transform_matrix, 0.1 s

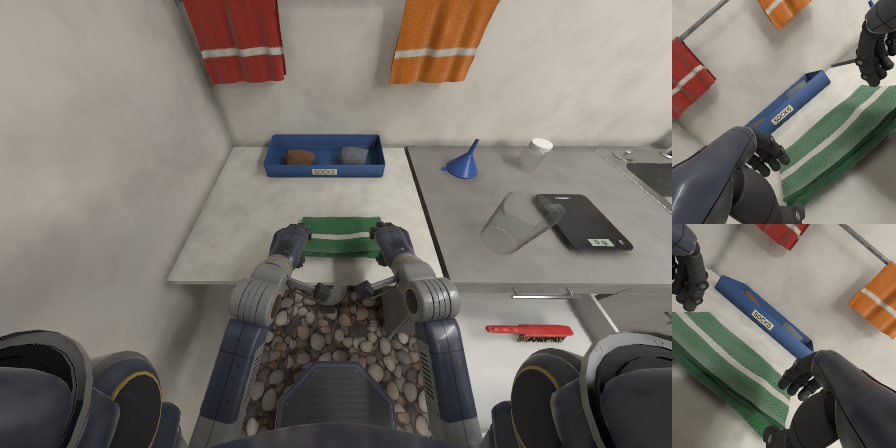R 424 -108 331, 43 8 -90, 89 16 43, 46, tips 15 17 124, 21 77 125, 4 78 125, -12 78 121, -28 80 109. L 420 84 331, 43 -7 -90, -89 16 -43, 47, tips 15 -16 124, 21 -78 126, 4 -78 125, -13 -78 122, -28 -81 109. Base. Head 0 52. Camera 106 0 838, 62 0 -79, 0 -100 0
right matrix: -0.175 0.887 0.428 0.424 0.985 0.156 0.079 -0.108 0.003 0.435 -0.900 0.331; gripper: 0.046; thumb: 0.015 0.017 0.124; index: 0.021 0.077 0.125; middle: 0.004 0.078 0.125; ring: -0.012 0.078 0.121; little: -0.028 0.080 0.109
left matrix: -0.172 -0.888 0.427 0.420 -0.985 0.156 -0.074 0.084 -0.001 -0.433 -0.901 0.331; gripper: 0.047; thumb: 0.015 -0.016 0.124; index: 0.021 -0.078 0.126; middle: 0.004 -0.078 0.125; ring: -0.013 -0.078 0.122; little: -0.028 -0.081 0.109
base: 0.000 0.000 0.000
head: 0.001 0.906

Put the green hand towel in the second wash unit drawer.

right matrix: -0.183 0.900 0.395 0.425 0.983 0.164 0.082 -0.106 0.009 0.403 -0.915 0.325; gripper: 0.038; thumb: 0.015 0.025 0.123; index: 0.021 0.072 0.125; middle: 0.004 0.077 0.125; ring: -0.012 0.077 0.121; little: -0.028 0.079 0.109
left matrix: -0.181 -0.905 0.386 0.423 -0.983 0.163 -0.078 0.081 0.007 -0.393 -0.919 0.325; gripper: 0.038; thumb: 0.015 -0.020 0.123; index: 0.021 -0.075 0.125; middle: 0.004 -0.077 0.125; ring: -0.013 -0.077 0.122; little: -0.028 -0.079 0.109
